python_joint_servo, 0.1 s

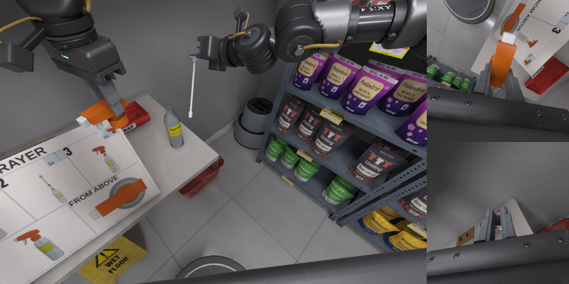R joints 112 28 -108 109 -20 -30 -31, 655 -11 360, 73 60 -31, 46 -78 -43, 11. L joints 142 24 -110 115 -71 44 146, 423 164 366, 0 0 -100, 56 83 0, 23. Torso joints 761. Base. Camera 126 -8 592, 63 -6 -77, -10 -100 0
right.servo_j([1.959, 0.490, -1.887, 1.904, -0.345, -0.529, -0.540])
right.gripper.move(0.011)
left.servo_j([2.484, 0.412, -1.926, 2.015, -1.241, 0.764, 2.553])
left.gripper.move(0.023)
torso.move(0.761)
base.move(0.000, 0.000, 0.000)

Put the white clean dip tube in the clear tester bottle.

right.servo_j([1.938, 0.458, -1.882, 1.903, -0.118, -0.523, -0.906])
right.gripper.move(0.009)
left.servo_j([2.484, 0.412, -1.927, 2.013, -1.241, 0.765, 2.551])
left.gripper.move(0.013)
base.move(0.000, 0.000, -0.001)
